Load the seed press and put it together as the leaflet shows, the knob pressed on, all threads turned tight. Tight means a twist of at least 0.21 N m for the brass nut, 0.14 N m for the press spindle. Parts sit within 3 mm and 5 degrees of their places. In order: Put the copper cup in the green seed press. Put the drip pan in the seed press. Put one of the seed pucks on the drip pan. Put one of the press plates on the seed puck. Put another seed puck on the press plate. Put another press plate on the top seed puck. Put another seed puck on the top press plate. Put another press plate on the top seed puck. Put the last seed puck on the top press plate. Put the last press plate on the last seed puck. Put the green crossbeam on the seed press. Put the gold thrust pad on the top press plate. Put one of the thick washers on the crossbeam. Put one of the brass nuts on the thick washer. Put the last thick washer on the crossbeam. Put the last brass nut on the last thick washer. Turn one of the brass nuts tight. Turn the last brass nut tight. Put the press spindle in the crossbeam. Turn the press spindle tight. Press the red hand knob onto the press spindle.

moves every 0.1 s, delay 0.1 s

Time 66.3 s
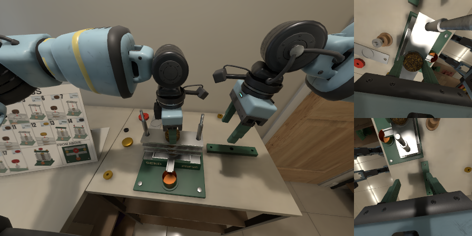C542 R534569306482598502509499600068e612526269 L493580310499600500508500400046e418522297 E505542

R508500500 L499501500500500500512
R517499499
R521500498 L500500500
R519501498 L501497500
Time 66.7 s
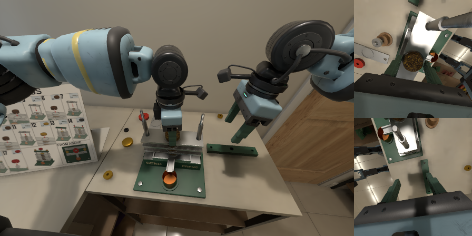C542 R538569306482598502510499600068e614527267 L493580310500600500508500400058e418522297 E505542

R512501499 L500486501
L498474503500499500512
L495465509500498500500e499483493
L493462515500495501500
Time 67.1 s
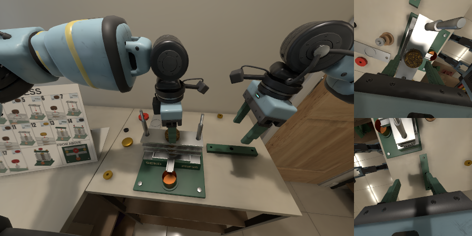C542 R543569305482598503509499600068e618529264 L492574311499600500508500400070e418520296 E505542

L491464520500489501500
R500500500 L489469523500485502500
L487471527500483502500
L486473529499482502500
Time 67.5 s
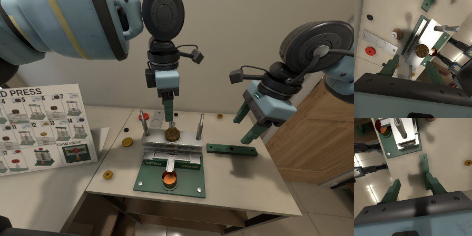C542 R543569305483598502509499600068e618529264 L488559319498600499523500403070e418513294 E505542

L485480530499482502500e509491497
Re500497499 L486488529499482503500
L487499526499482503500
L488509524500482502500
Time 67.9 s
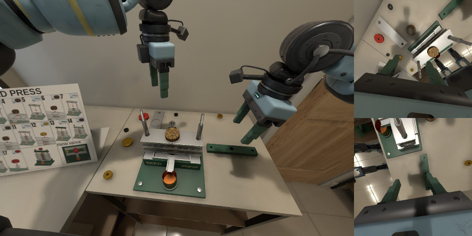C542 R543569305483598502509499600068e618528264 L482550332495600496549499413070e422510293 E505542

L489521523499482502500
L490529521499482502500
L491537519499482502500
L492541517499482501500
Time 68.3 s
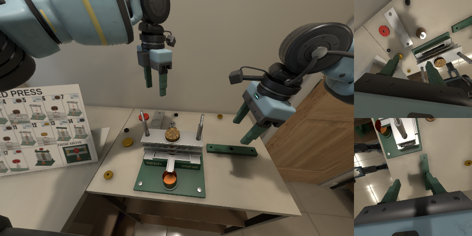C542 R543569306483598502509499600068e618528264 L477558342493600493571500429070e424515296 E505542

L492543517499483501500e502520508
L492544517498483501500e503520506
L492544517498482501500
L492543517498482501500
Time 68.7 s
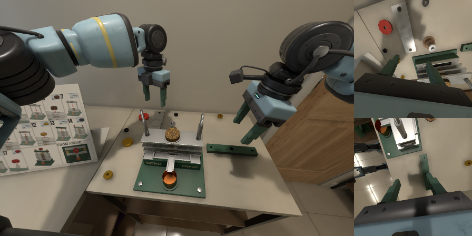C542 R543569305483598502509499600068e618528264 L474576349494599489587500451070e425524299 E505542

L493541516499482501500
L493539515499482501500
L494534513498483500500
L495530511498486500500
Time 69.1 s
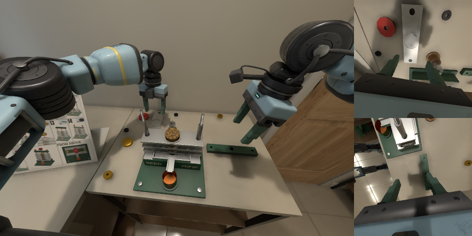C542 R543569305483598502509499600068e618528264 L470594356496599485597500477070e429535302 E505542

L497526509500492500500
L497523507e507512502
L498513504e505505501
L500504502500500500500
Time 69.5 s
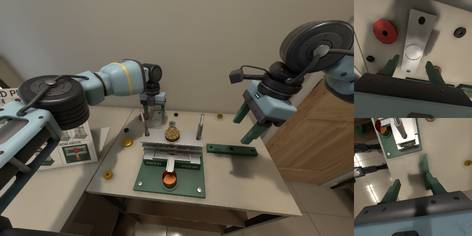C542 R543569305483598502509499600068e618528264 L468606361498598483600500490070e432543303 E505542

hold
hold
L500509499
L500518499
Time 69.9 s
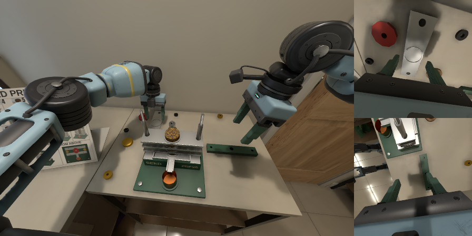C542 R543569305483598502509499600068e618528264 L468607361498598483600500490070e433544303 E505542

L500521499
L500516501
L500510500
hold
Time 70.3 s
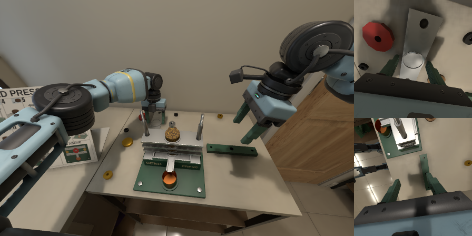C542 R543569305483598502509499600068e618528264 L468615361498598483600500490070e434548304 E505542

hold
L500500500500500500473
hold
hold
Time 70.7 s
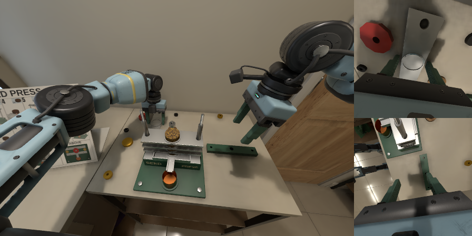C542 R543569305483598502509499600068e618528264 L468616361498598483600500490062e434549304 E505542

hold
L500498500
L500489500
L500479500
L500474500
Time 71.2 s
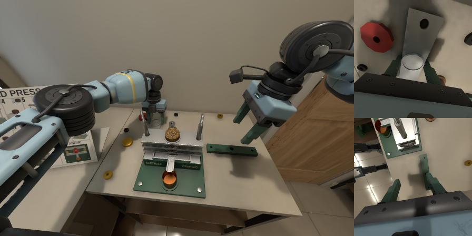C542 R543569305483598502509499600068e618528264 L468614361498598483600500490057e433548303 E505542

L500476500
L500485500
hold
hold
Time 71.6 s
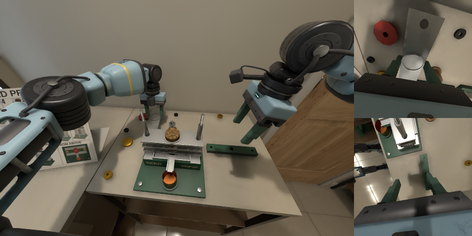C542 R543569305483598502509499600068e618528264 L468605361498598483600500490057e433543303 E505542

L501490497e499490500
L503479493500498500500
L504472491500491500500
L505471489500485500500
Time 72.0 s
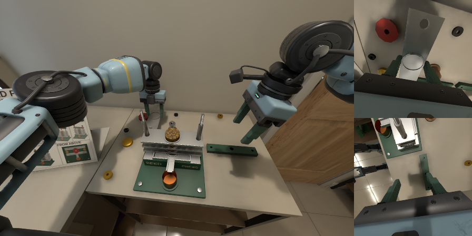C542 R543569305483598502509499600068e618528264 L469601359498598483600500492057e431539303 E505542

L506466488500483500500
L507461487500483500500
L508457486500482500500e493473494
L508455484499482500500e494472492
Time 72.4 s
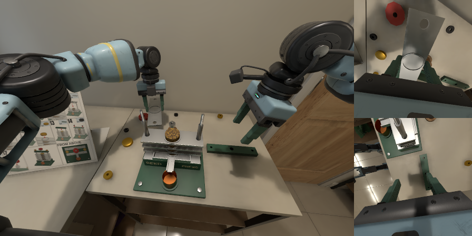C542 R543569305482598502509499600068e618528264 L472587354502599483599500516057e426531301 E505542

L507455484499482500500e493473490
L507455485500483500500
L508454485500483500500
L508455485500482500500
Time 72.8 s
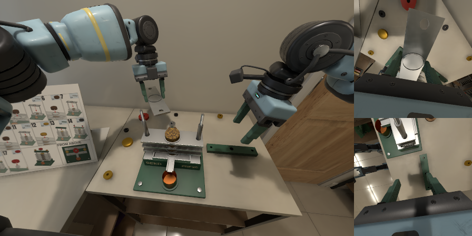C542 R543569305482598502509499600068e618528264 L475567348507599484591500542057e423519297 E505542

L508456485500482500500
L508457484500483500500e500476487
L508461482499483500500e501477487
L509467481500482500500e498479487
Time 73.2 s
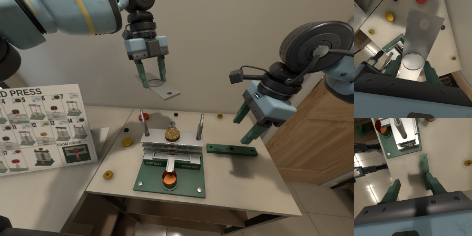C542 R543569305483598502509499600068e618528264 L478548341511599487576500565057e422509292 E505542

L511475478500482500500e495482487
L512480474500483499500
L514490468499483499500e488493492
L517498464500482500500e486501497
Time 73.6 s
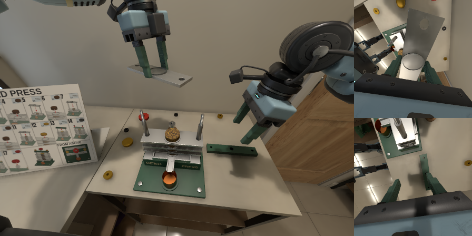C542 R543569305482598502509499600068e618528264 L483536331514599490556500583057e420501287 E505542

L516508465500482500500e486504500
L515515468500482499500e488505501
L512523474499483499500e490506501
L509528481499484500500
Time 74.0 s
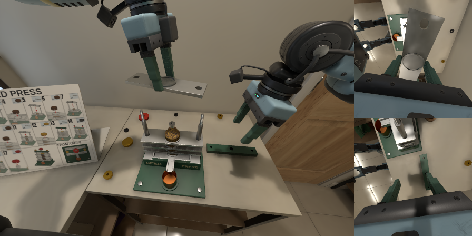C542 R543569305482598502509499600068e618528264 L490539316516599495532500595057e414502286 E505542

L505528490499486500500
L502525496500489500500
L500516499500493500500
hold
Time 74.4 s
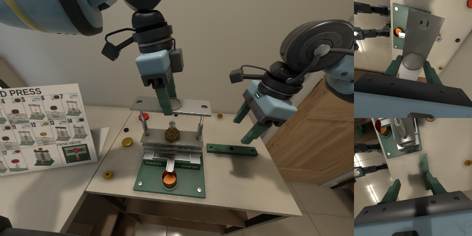C542 R543569305482598502509499600068e618528264 L493551310517598498512500599057e412504286 E505542

hold
hold
L501503500
L501508500
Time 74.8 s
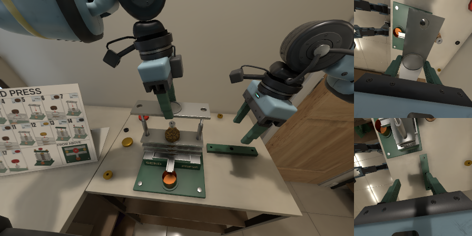C542 R543569305483598502509499600068e618528264 L493553310517598498509500600057e411504287 E505542

L500515500
L500520500
L500520500
L500516500
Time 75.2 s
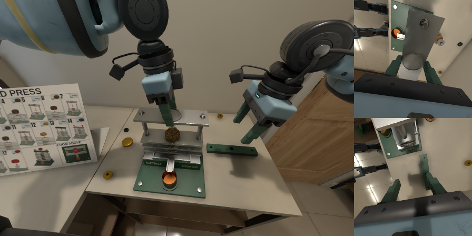C542 R543569305483598502509499600068e618528264 L493560310517598498509500600057e411506288 E505542

L499510500
L499504500
L500502499e502497499
L501502499
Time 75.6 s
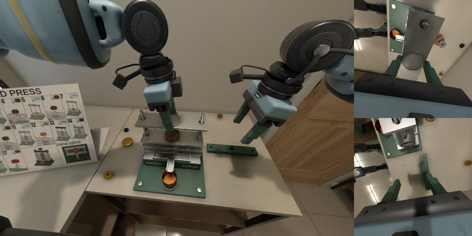C542 R543569305483598502509499600068e618528264 L493564311517598498509500600057e410508289 E505542

L501501500
L500501501
L500501501
L500502500
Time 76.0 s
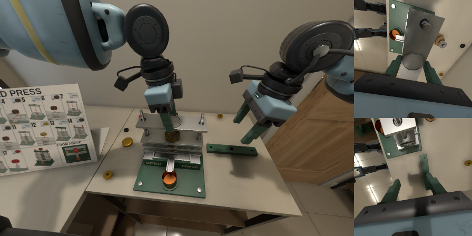C542 R543569305483598502509499600068e618528264 L493565311517599498509500600057e411508289 E505542

hold
hold
hold
L500509500
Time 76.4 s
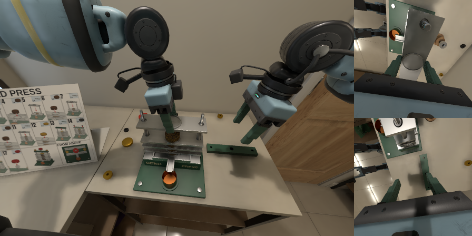C542 R543569305483598502509499600068e618528264 L493566311517599498509500600057e411508289 E505542

L500518500
L500520500
L500516500
L500512500
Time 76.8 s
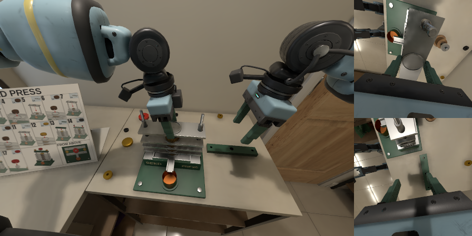C542 R543569305483598502509499600068e618528264 L493573311517599498509500600057e411511291 E505542

L500508500
hold
hold
hold
R503509503500501500486 L500501500500500501511
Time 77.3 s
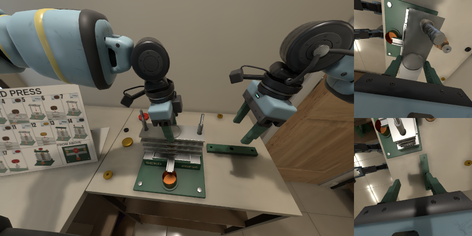C542 R543569305483598502509499600068e618528264 L493576311517599498509500600057e411513292 E505542

R506520508500501499500
R511532512499500496500
R514540515499500494500e498513506 L499498500
R514544516499500493500e496511507 L497487501500501500500
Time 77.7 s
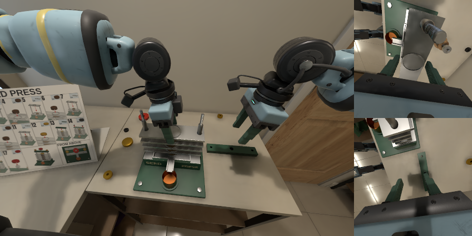C542 R546577309485599502510500599054e618532265 L493576311516599498509500600068e411513292 E505542

R514544516500500493500 L493475502500501501496
R514543515500500493500 L484466506500502501500
R513541514500500494500 L476463509500502502500e486487487
R509533511500500496500 L469462511500502502500
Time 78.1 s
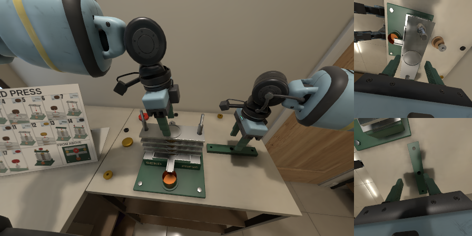C542 R552596316495600501510500599054e616538269 L489567312515599498511500599064e408510289 E505542

R506523507500500498500 L466465512500503503500
R503512503500500499500 L465473513501503503500
R501504501 L465483513501502503500
L467497512500502503500
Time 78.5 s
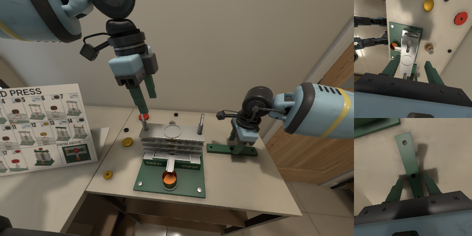C542 R555607319499600500510500599054e615543270 L475552317512599498515500599064e401506284 E505542

L470511511500502503500
L473527510500502503500e484512498
L476538509500503502500e484515499
L479543508501503502500
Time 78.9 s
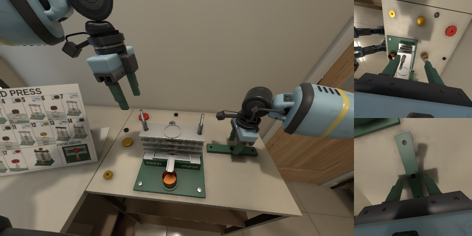C542 R555607319499600500510500599054e615543270 L462556322508600498518501598064e394510282 E505542

L480546507501502502500
L481546507501502502500
L481546507501502502500e490520502
L481546507501502502500e492516501
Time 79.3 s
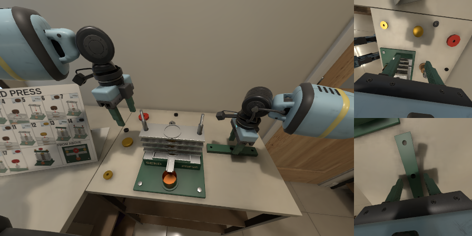C542 R555607319499600500510500599054e615543270 L453576325505600498522501598064e387519283 E505542

L481546507501502502500
L482546507501503503500
L483544507500503503500
L486536505
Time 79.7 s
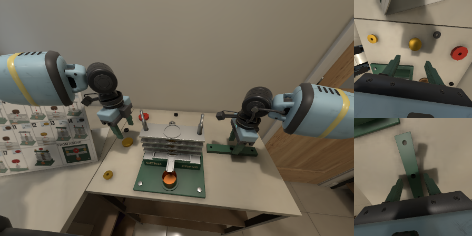C542 R555607319499600500510500599054e615543271 L445596328501600499525500597064e384528284 E505542

L491526503
L496513501501500500500
hold
hold
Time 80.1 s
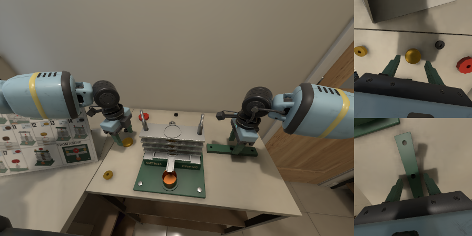C542 R555607319499600500510500599054e615543270 L440608330500600499527501596064e382534284 E505542

hold
R500509500 L500508501
R500518500 L500517501e504504504
R500521501 L500519500
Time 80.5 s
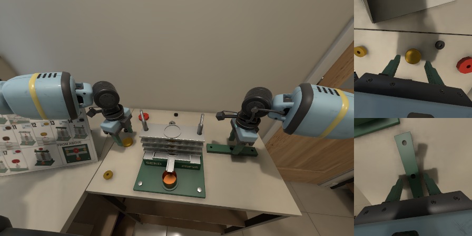C542 R555608319499600500510500599054e615543271 L440609330500600500527500596064e382534285 E505542

R500517501 L500514500
R500509500 L500509500
R500503500 L500503500
hold
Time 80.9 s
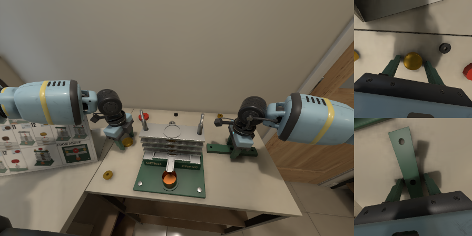C542 R555615319499600500510500599054e614547271 L440616330500600499526501596064e383536285 E505542

hold
R500500499500500500467 L500500500500500500474
hold
hold
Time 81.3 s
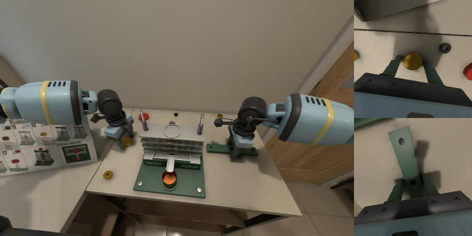C542 R555615319499600500510500599040e614547271 L440616330500600500527501596054e383536285 E505542

hold
R500498500 L500498500
R500489500 L500489500
R500479500 L500479500500500500490
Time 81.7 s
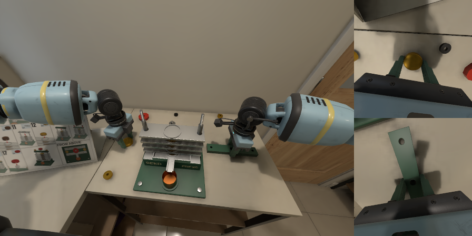C542 R555615319500600500510500599036e614547271 L440615329500600499527501596046e383536285 E505542

R499472501 L500475499
R499471500e501486498 L500476499
R500481500e501489498 L500486500
Re500495499 L500495500
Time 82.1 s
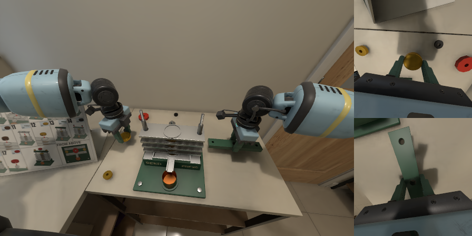C542 R555605319499600501510500599036e615542270 L440605330500600500527501596046e382532284 E505542

hold
hold
hold
hold
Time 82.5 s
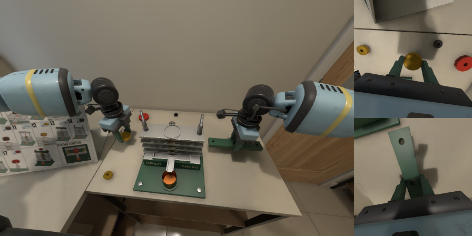C542 R555605319499600500510500599036e615542270 L440606330500600499527501596046e382532284 E505542

R499496499
hold
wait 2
L508492502
L516484505
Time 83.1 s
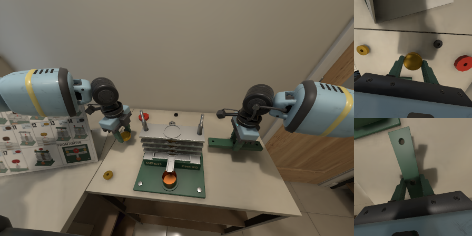C542 R555605319499600500510500599036e615542270 L440606330500600499527501596046e382532284 E505542

L526476509
L532471511e528484514
L535468512
L536467511
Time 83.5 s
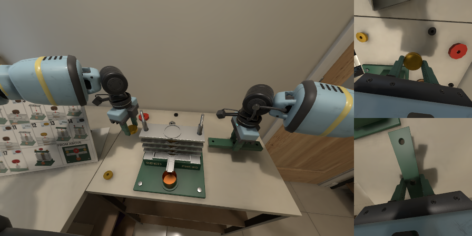C542 R555605319500600500510500599036e615542270 L450596334500600499527501596046e391527288 E505542

L537468510
L537469509
L539471506e537485508
L541472501
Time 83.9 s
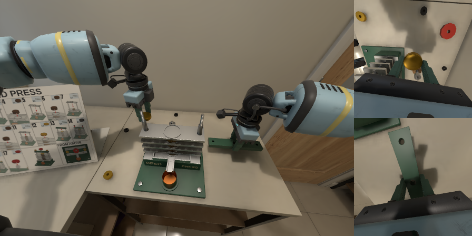C542 R555605319500600500510500599036e615542270 L466582338499600499526501596046e405522294 E505542

L542475496501500501500
L541478490
L536483482
L529487475e517488497
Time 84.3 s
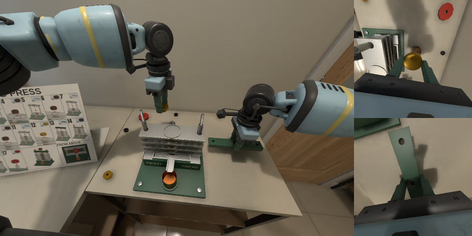C542 R555605319499600500510500599036e615542270 L485571337498600500527500596046e421516295 E505542

L518491467e504486494
L508494461e494487493
L501499458e487490493
L497503459e485492493
